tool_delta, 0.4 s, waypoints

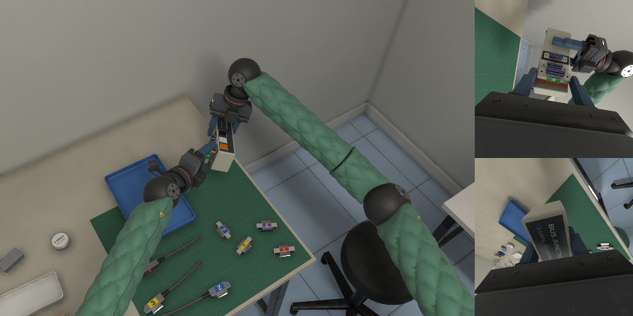R -23 1052 832, -31 92 -22, 95 32 0, 50. L -55 1013 725, 48 35 80, 31 -93 21, 65. Camera 2022, 2 82 58, 100 -3 0

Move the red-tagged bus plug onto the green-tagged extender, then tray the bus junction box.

R500500499500500500490 L506500491500500501509
